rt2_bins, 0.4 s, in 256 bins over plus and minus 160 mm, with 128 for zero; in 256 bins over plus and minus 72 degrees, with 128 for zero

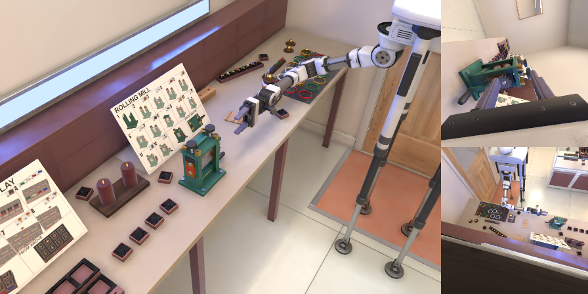R 594 601 180, 1 100 -2, -1 2 100, 60. Base. Camera -21 1618 1110, 42 -62 -66, -83 -57 0

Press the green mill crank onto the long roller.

0 128 128 129 128 128 128 115 128 128 128
